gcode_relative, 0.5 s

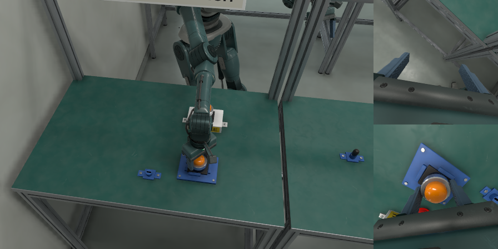R 527 -571 53, -1 0 -100, -5 -100 1, 60. L 448 237 150, 49 -18 -85, -35 -94 0, 110. Base. Camera 928 -959 943, -48 40 -78, 65 76 -1

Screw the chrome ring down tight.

T1 G91 G1 X0.3 Y0.0 Z1.0 A0.0 B0.0 C0.0 S80.2
